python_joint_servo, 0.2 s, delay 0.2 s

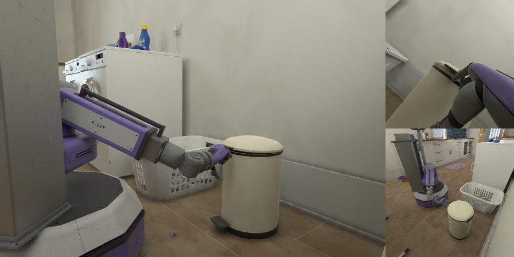R joints 89 66 29 100 -62 -116, 267 -556 306, 67 -36 -65, 57 -31 76, 64, tips 15 -10 122, 16 102 119, 6 37 87, -9 31 79, -18 32 71. Torso joints 61. Camera -727 -575 582, 98 13 -14, 14 -99 1
arm.servo_j([1.545, 1.147, 0.029, 1.740, -1.076, -2.018])
arm.gripper.move(0.064)
arm.move_thumb(0.015, -0.010, 0.122)
arm.move_index(0.016, 0.102, 0.119)
arm.move_middle(0.006, 0.037, 0.087)
arm.move_ring(-0.009, 0.031, 0.079)
arm.move_little(-0.018, 0.032, 0.071)
torso.move(0.061)

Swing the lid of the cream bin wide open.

arm.servo_j([1.533, 1.282, 0.015, 1.680, -1.048, -1.872])
arm.gripper.move(0.065)
arm.move_index(0.016, 0.104, 0.118)
arm.move_middle(0.007, 0.037, 0.087)
arm.move_ring(-0.009, 0.031, 0.078)
